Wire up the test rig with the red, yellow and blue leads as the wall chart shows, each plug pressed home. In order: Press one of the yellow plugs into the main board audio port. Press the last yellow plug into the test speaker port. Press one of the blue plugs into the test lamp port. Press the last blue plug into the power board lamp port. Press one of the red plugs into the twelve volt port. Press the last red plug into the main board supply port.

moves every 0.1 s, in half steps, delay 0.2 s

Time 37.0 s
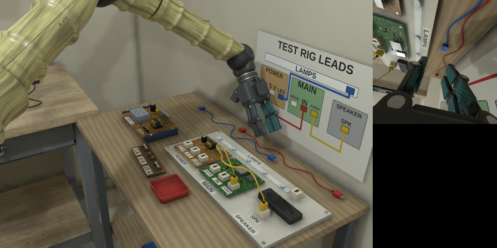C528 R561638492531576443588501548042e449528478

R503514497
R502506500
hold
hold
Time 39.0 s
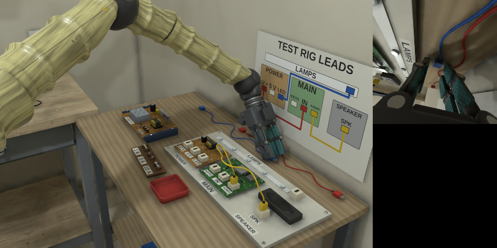C528 R566655489530577443588500547025e457542480

hold
hold
R493482496
R488460493
R486432485504498499500
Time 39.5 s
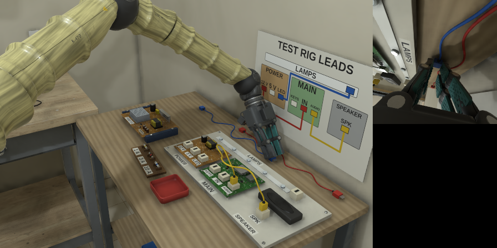C528 R566655489530577444588500548017e457542480

R488414474510498500500e478408476
R512422454526496498500e501382452
R540444435540492497500e532372427
R557466429551490496500e562374404
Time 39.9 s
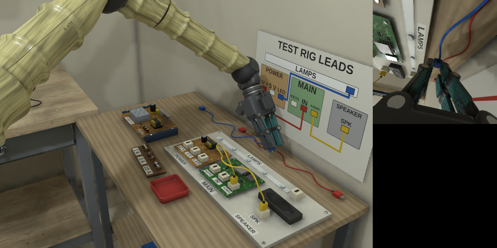C528 R563642486532579447587498549017e453529477

R562478430552488496500e583384382
R554482432549488497500e591400370
R544482432545490500500e594416359
R519482430536494512500e593426345
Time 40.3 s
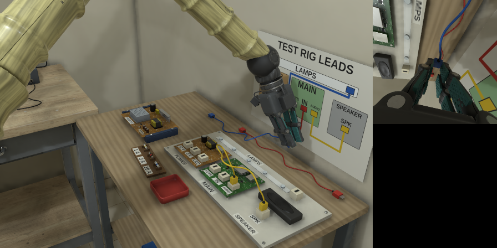C528 R574634471537591479583478550017e465502458

R484484424523496529500
R451494429506498544500
R427506443491500549500
R438526463487500540500
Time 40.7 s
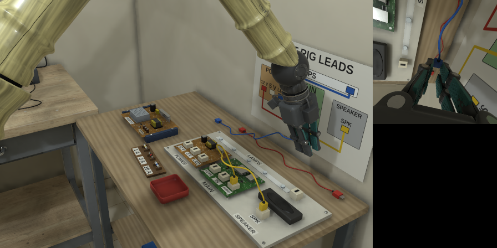C528 R578630456528596506584472548017e484486425

R470548476491500523500
R494550483496500509500
R502538491
R500518500
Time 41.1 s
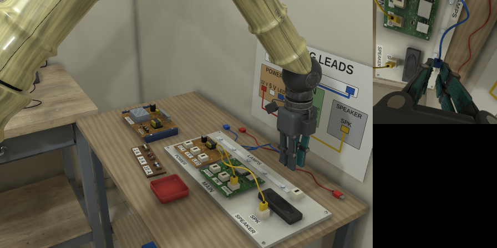C528 R566635447502600501587498549017e491487417

R494504501
hold
hold
hold
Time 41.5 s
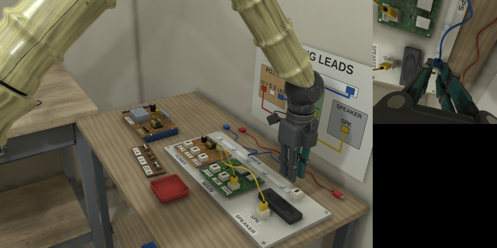C528 R566641446500600500587500548017e493490418

hold
hold
hold
R503502495500500500508
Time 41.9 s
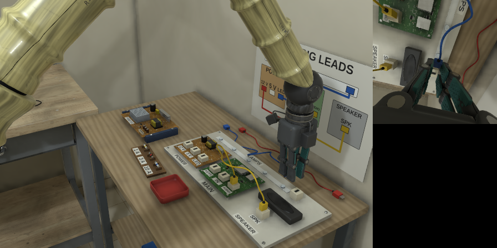C528 R566641446500600500587500548017e493490418

R506510490
R508518490
R506520490
R503518495
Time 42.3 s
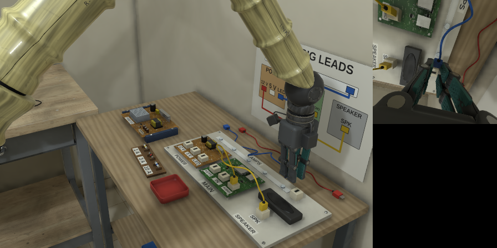C528 R567642445500600500587500548017e494491418

R500516498
R500514498
R500510498
R501504496
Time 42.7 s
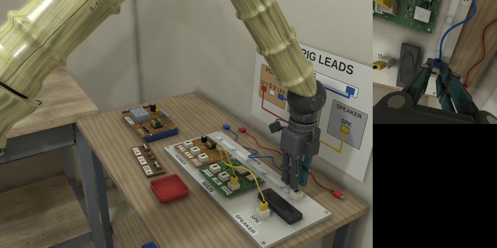C528 R568646444500600500587500548017e497494418

R501500494
R502494491
R506490488
R507490486
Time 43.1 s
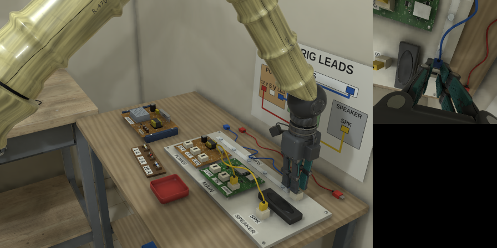C528 R568648443500600500587500548017e498495417

R507492486
R506494488
R504496491
R504498491
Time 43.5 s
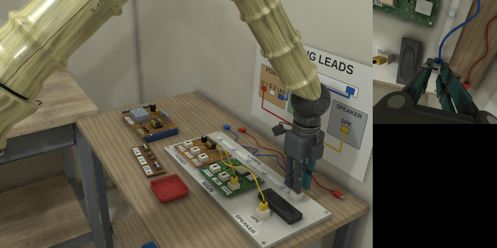C528 R570646441500600501587500548018e499494415

R504498493
hold
R500494498498500500490
R498488500
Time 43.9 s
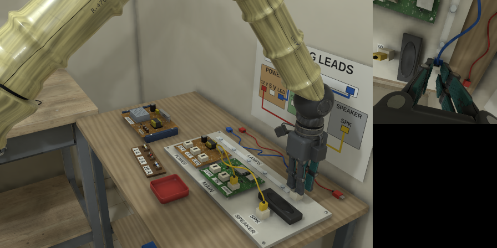C528 R571646439500600501587500548017e499494414

R498484500
R501484496
R506490488
R507496486
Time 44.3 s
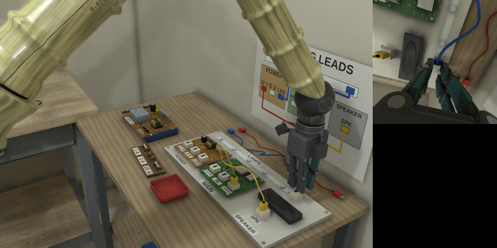C528 R571644439500600500587500548017e498493415

R507500488
hold
R500498498
hold
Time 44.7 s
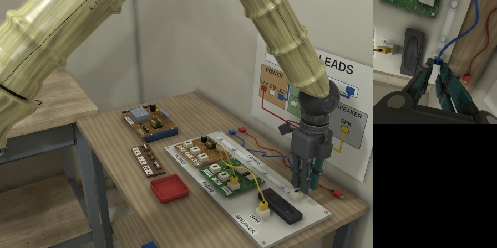C528 R572643436500600500588500548017e499492413

hold
hold
hold
R500502502
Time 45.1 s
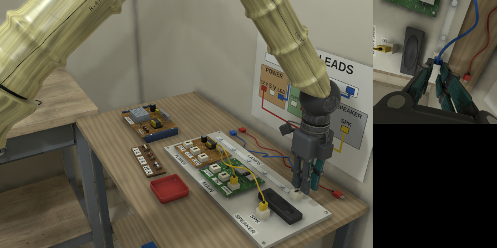C528 R572643436500600500587500548017e499492413

R500506502
R500508500
R500510500
R498510500e509506494
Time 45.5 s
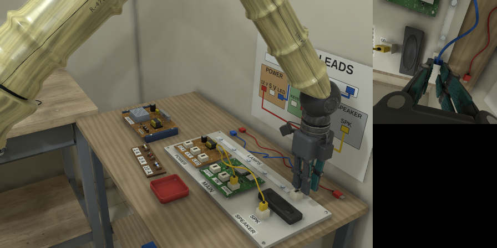C528 R573644436500600500587501548017e499493413

R498512500
R498518500
R498522500
R498524500
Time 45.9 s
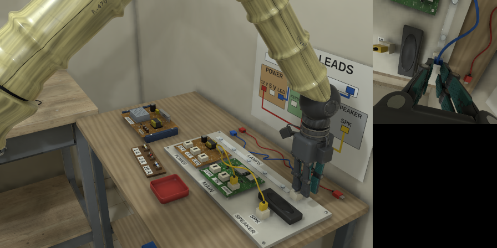C528 R573646436500600500587500549017e501494412

R498520500
R498520500
hold
hold
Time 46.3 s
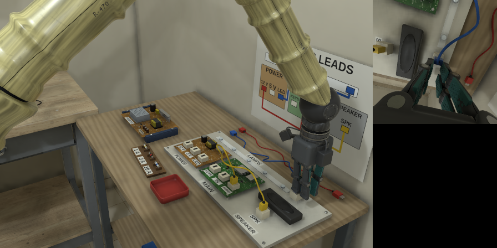C528 R573647436500600501587500549017e502495412

R498514500498500499500
R498508500
R498504500
R498498500
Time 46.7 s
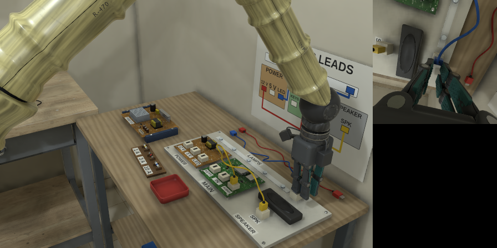C528 R573647436500600501587500549016e502495412

hold
hold
R498498500500500500515
R498500500
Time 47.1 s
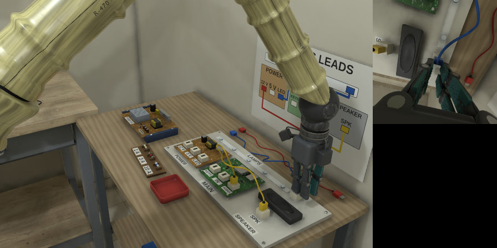C528 R573647436500600500587500549017e501495413

hold
hold
hold
hold
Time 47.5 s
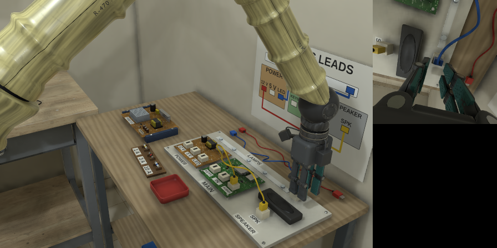C528 R573647436500600500587500549032e501495413

hold
R500480500
R498456500
R496424501
R495404505501494498500
R491406525504478493500
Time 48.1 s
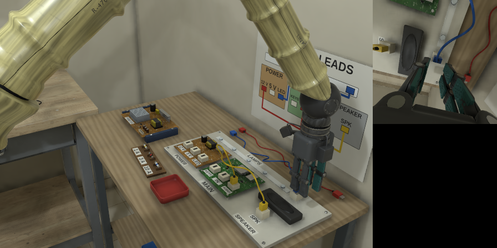C528 R573643436500600500587500549032e499492412

R485422541507460486503
R484444553508448482500e472456457
R483462557507444478500e482468459
R481476560507442476500e485476471
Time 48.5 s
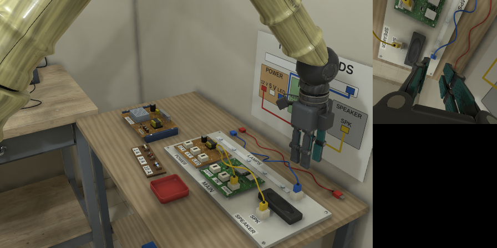C528 R571624441506600504578493562034e490480406

R482480562504442474503e487482480
R482484562504444472500
R479486560501444471500
R479488560500444471500
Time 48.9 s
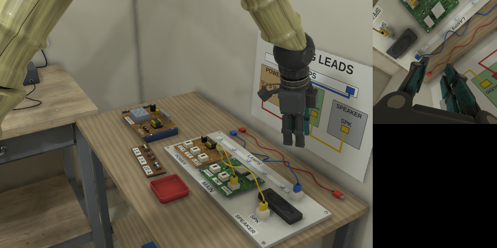C528 R568617454520597515541478589038e486474400

R478490563498444472500
R480494562496444474500
R478498565493442477503
R478502563493442479500
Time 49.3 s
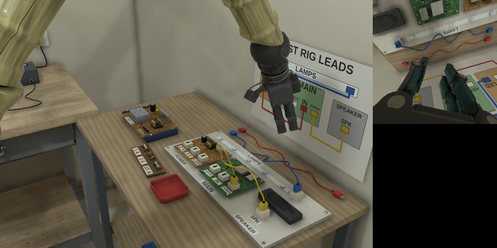C528 R563615468531591526494475597038e483472400

R478504565494442481500
R478508565492440485500
R478512565493438489500
R478516563496438493500
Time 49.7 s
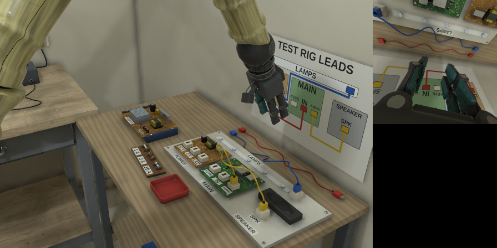C528 R558615482532588536449484585041e486475401

R477520561497438497500
R478522563500438498500e602594435
R476526563504438499500e601610442
R475526561508438498500
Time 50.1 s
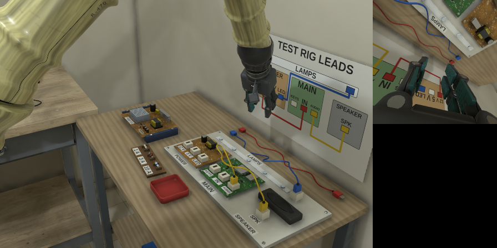C528 R553618497519588545415492552041e503486391

R475528561510436500500
R475530561514438499500e575634476
R477534561518440498500e550612505
R475544559521444495500e533594525
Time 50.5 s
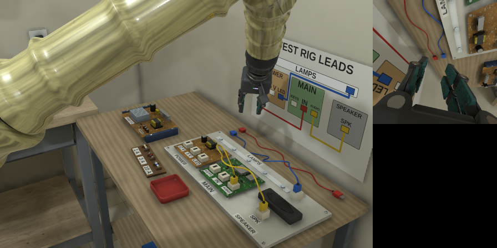C528 R548623511497585552400493506041e523512381

R474556555521452495500e523584538
R480564539516470498500e513564540
R490566521508488500500
R494552508
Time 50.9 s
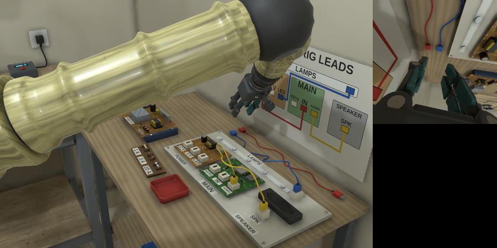C528 R544633523477579557407499464041e531533387

R495534503
R496516501
hold
hold
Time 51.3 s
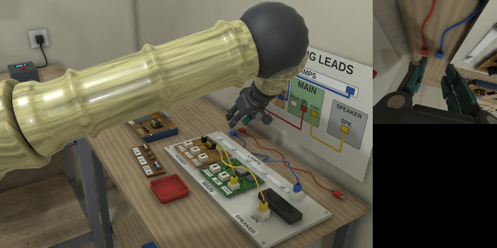C528 R543645526474577559409500459041e532540392

hold
R493508506500500500496
R488516511500502500490
R487524513
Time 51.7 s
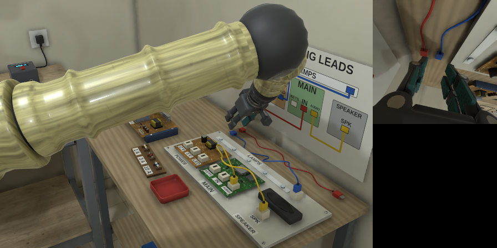C528 R543645527474576559409500460041e532541392

R489526513
R492524510
R496522507
R497514505
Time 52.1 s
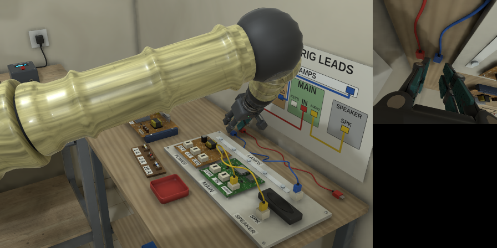C528 R540651530475577559408500460031e532543396

R496510501
hold
R498500500
R498498500500500500469
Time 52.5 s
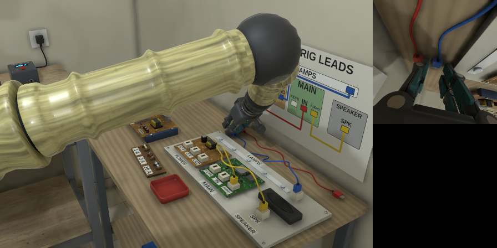C528 R540654530475576559408500460031e532545397

R498498500
hold
hold
hold
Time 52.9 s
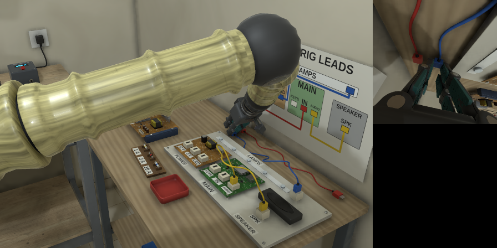C528 R540654530475576559408500460017e532545397

hold
R500480500
R500458498
R496428493497500497500
R491412486496502493500
